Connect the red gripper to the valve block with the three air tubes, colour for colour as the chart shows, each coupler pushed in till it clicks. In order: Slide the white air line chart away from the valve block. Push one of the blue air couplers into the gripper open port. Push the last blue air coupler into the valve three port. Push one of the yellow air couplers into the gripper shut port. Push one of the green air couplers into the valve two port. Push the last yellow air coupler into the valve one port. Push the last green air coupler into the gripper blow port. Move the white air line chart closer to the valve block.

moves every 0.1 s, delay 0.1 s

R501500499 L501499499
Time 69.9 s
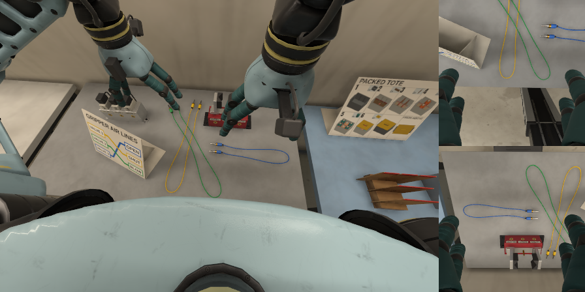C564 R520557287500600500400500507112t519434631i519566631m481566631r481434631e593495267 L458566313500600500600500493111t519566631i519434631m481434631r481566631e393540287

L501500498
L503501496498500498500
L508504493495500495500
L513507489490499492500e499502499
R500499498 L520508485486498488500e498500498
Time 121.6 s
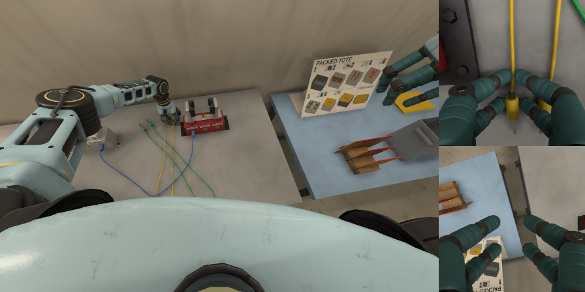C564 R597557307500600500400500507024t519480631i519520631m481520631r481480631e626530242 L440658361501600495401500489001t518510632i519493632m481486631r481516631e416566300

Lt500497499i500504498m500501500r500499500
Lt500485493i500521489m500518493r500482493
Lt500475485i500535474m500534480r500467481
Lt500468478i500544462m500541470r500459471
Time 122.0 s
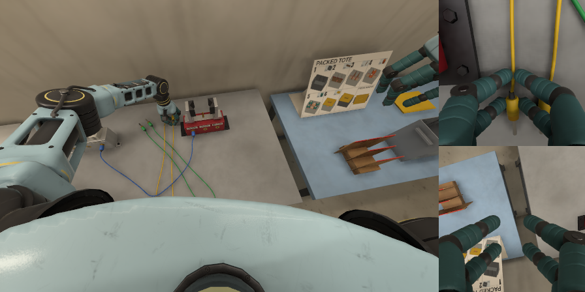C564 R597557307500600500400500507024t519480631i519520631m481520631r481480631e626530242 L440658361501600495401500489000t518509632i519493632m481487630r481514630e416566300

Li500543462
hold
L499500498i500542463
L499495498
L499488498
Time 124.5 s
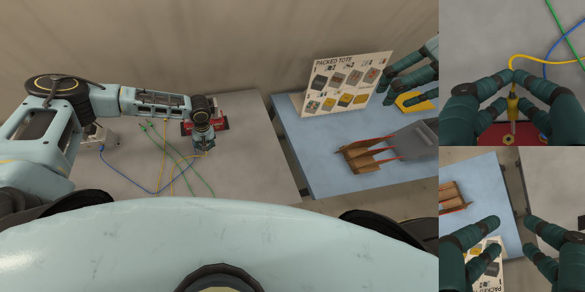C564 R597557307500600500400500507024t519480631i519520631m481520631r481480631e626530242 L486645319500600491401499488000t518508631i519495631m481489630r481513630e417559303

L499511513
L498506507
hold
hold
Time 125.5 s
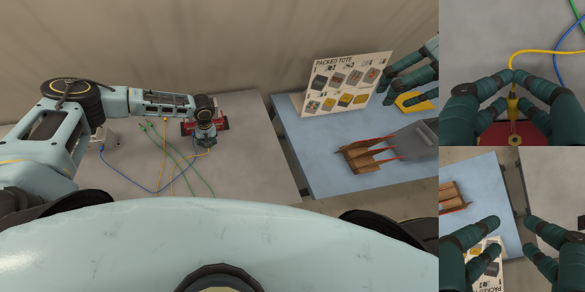C565 R597557307500600500400500507024t519480631i519520631m481520631r481480631e626530242 L487648324501600491401500488000t518508631i519495631m481489630r481513630e421562303

L498500506501498500500
L498500506
L498500506
L498500505
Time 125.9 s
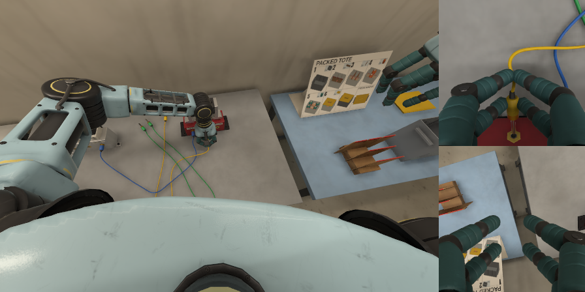C565 R597557307500600500400500507024t519480631i519520631m481520631r481480631e626530242 L487649326501600492401500487000t518508631i519495631m481489630r481513630e421562304

L498500505502500500500
L498500506503500500500
L498500506505499500500
L498500506505499501500
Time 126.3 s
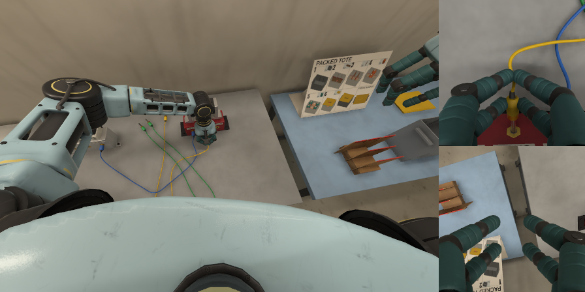C565 R597557307500600500400500507024t519480631i519520631m481520631r481480631e626530242 L486649328501600493401500487000t518508631i519495631m481489630r481513630e422562304

L498500505506499501500
L498500506506499501500
L497500507506499500500
L497500507505499500500
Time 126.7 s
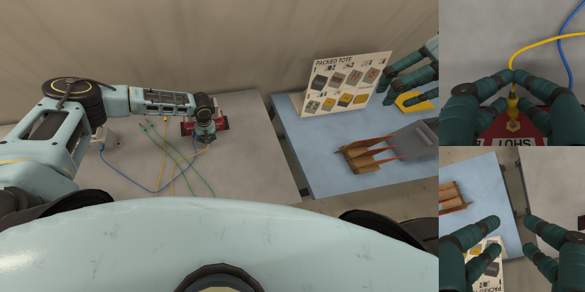C564 R597557307500600500400500507024t519480631i519520631m481520631r481480631e626530242 L486649330500600499401500486000t518508631i519495631m481489630r481513630e421562304

L497500507
L497500509
L497500510
L497500511
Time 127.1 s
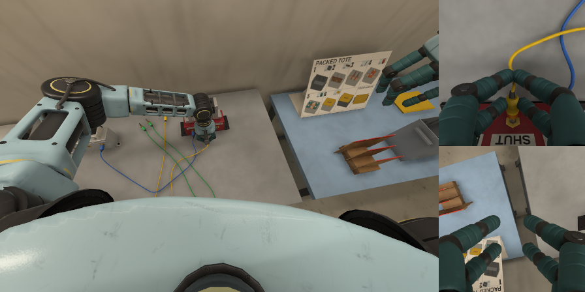C564 R597557307500600500400500507024t519480631i519520631m481520631r481480631e626530243 L486649332500600503401500485000t518508631i519495631m481489630r481513630e421562305

L496500512
L496500512
L496500512
L497500511
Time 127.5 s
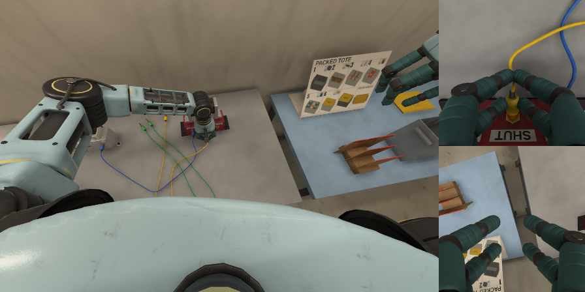C564 R597557307500600500400500507024t519480631i519520631m481520631r481480631e626530243 L485649334500600503401500485000t518508631i519495631m481489630r481513630e422562305

L497500511
L499500501500500500500
hold
hold
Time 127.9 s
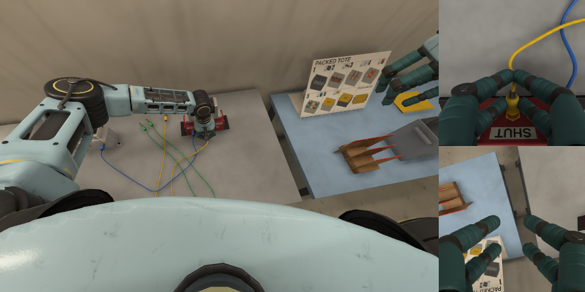C564 R597557308500600500400500507024t519480631i519520631m481520631r481480631e626530244 L485649336500600503401500485000t518508631i519495631m481489630r481513630e422562306

hold
hold
hold
L499500499502499500500
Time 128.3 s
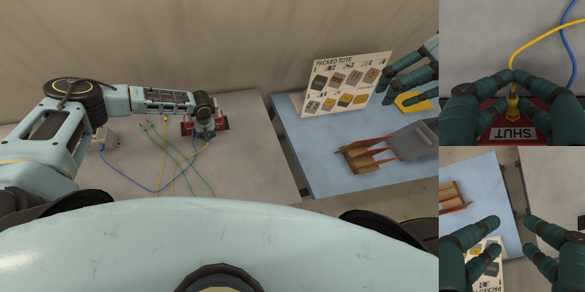C564 R597557307500600500400500507024t519480631i519520631m481520631r481480631e626530243 L485649334500600502401500485000t518508631i519495631m481489630r481513630e422562304

L499500497
L499500496
L499500496500500500500
hold
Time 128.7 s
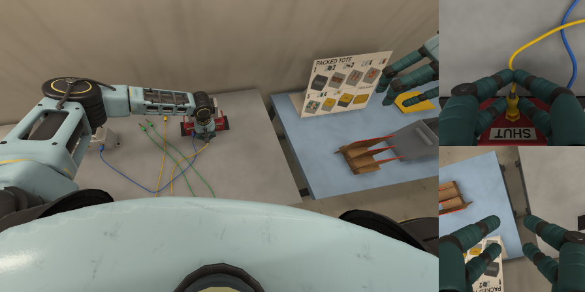C565 R597557307500600500400500507024t519480631i519520631m481520631r481480631e626530242 L485649333500600504401500484000t518508631i519495631m481489630r481513630e421562304

L499500497
hold
hold
L499499497t500474482i500537469m500536474r500464475
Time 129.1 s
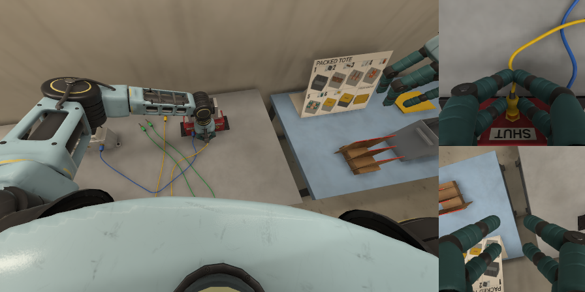C565 R597557307500600500400500507024t519480631i519520631m481520631r481480631e626530241 L485649333500600504401500485000t518508631i519495631m481489630r481513630e421562303

L499497496t500488492i500520486m500521489r500479489
L499492495t500506499i500494498m500500499r500499499
L499486493t500512500i500485500m500491501r500507501
L498476489t500513501i500483500m500491500r500508501
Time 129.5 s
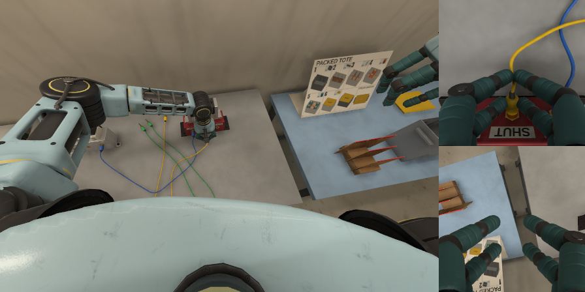C565 R597557307500600500400500507024t519480631i519520631m481520631r481480631e626530241 L485648332499600504401500484001t519511630i519493630m481487630r481513630e421562303

L493470486500499500500t500509501m500492501
L476474483499495500500t500503501i500495501m500497501r500503501
L457483481498491500500t500499500e458486483
L439493479497488500500t500499500e449488474
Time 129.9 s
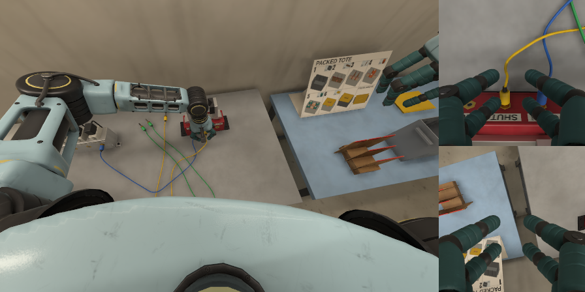C564 R597557307500600500400500507024t519480631i519520631m481520631r481480631e626530242 L481639328500600504402500482026t519522631i519479631m481479631r481520631e415558303

L428498478497486499500i500501500
L423500480497484499500
L420501484497483500500
L420501496497483500500
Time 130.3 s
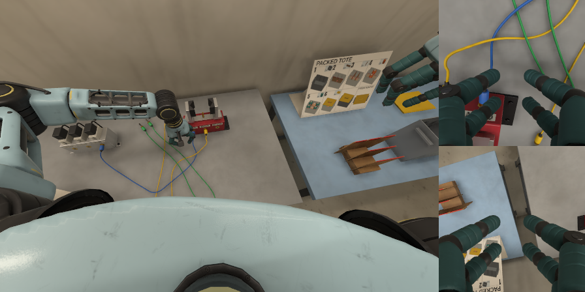C565 R597557307500600500400500507024t519480631i519520631m481520631r481480631e626530242 L459638322501600501406501466025t519521631i519479631m481479632r481520631e397554292

L421501508497483500500
L425501524497483499500
L429500536498484499500e490494486
L432500544498484499500
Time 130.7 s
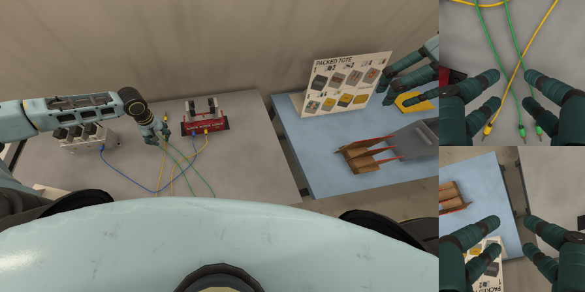C564 R597557307500600500400500507024t519480631i519520631m481520631r481480631e626530242 L433639326502600498414501449025t519521631i519479631m481479632r481520631e385552277

L436501546498485500500
L445508541499486500500
L455516533500489500500
L471522522500493500500
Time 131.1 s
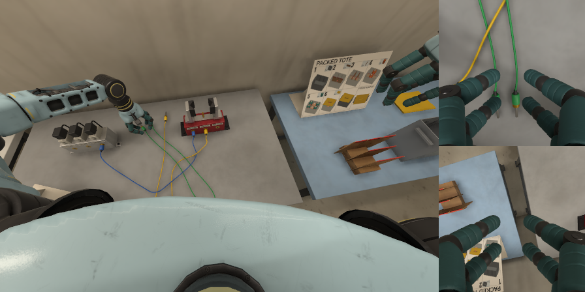C565 R597557307500600500400500507024t519480631i519520631m481520631r481480631e626530242 L413640340504600496424500435025t519521631i519479631m481479632r481520631e385552278

L485522511
L495516504
L499509500
L500503499501500501500
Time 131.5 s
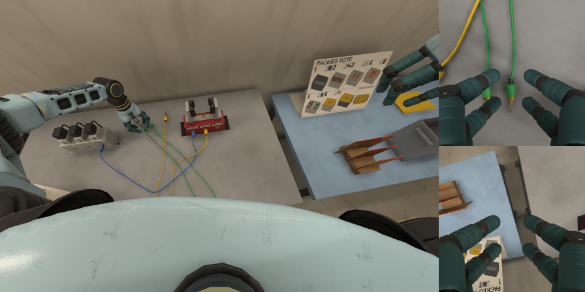C565 R597557307500600500400500507024t519480631i519520631m481520631r481480631e627530242 L407647345504600495427500431025t519521631i519479631m481479632r481520631e388555281

hold
hold
hold
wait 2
L501499499
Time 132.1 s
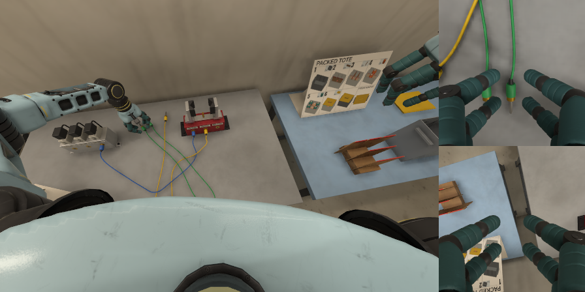C565 R597557307500600500400500507024t519480631i519520631m481520631r481480631e626530242 L407647345504600496427500431025t519521631i519479631m481479632r481520631e388555282

hold
L501499499
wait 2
L500506500
L500512500
L500518500
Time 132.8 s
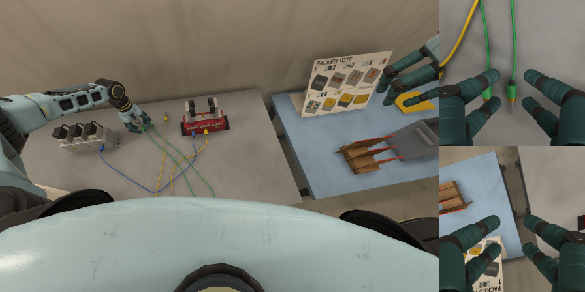C564 R597557307500600500400500507024t519480631i519520631m481520631r481480631e626530242 L408648345504600496427500431025t519521631i519479631m481479632r481520631e389556282

L500520500
L500520500
L500518499
L500514499
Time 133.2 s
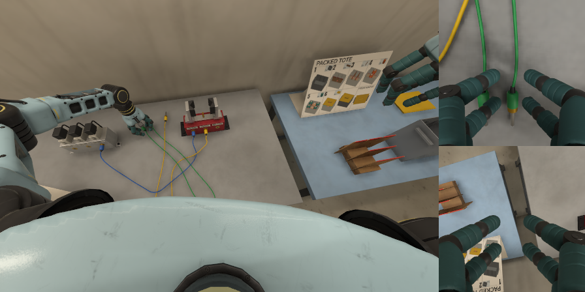C565 R597557307500600500400500507024t519480631i519520631m481520631r481480631e626530242 L408655345504600496427500431025t519521631i519479631m481479632r481520631e391559284

L500510499
L500505499
hold
hold
